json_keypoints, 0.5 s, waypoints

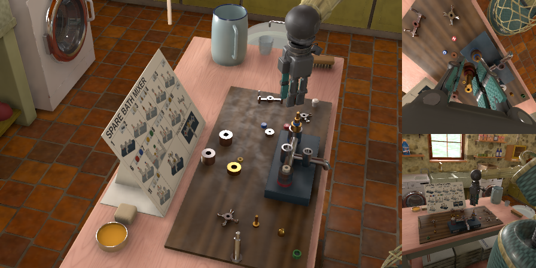R 626 -169 1060, 0 0 -100, -38 92 0, 28. Base. Camera 796 1008 1925, 6 -75 -65, -100 -7 0
{"arm": {"points": [626.2, -168.4, 1179.9, 635.3, -191.1, 1060.0, 617.0, -146.8, 1059.8]}, "base": [0.0, 0.0, 0.000]}

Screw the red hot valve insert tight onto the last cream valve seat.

{"arm": {"points": [638.2, -29.8, 1146.7, 645.9, -35.7, 1026.7, 629.8, -23.3, 1026.8]}, "base": [0.1, 0.0, 0.000]}
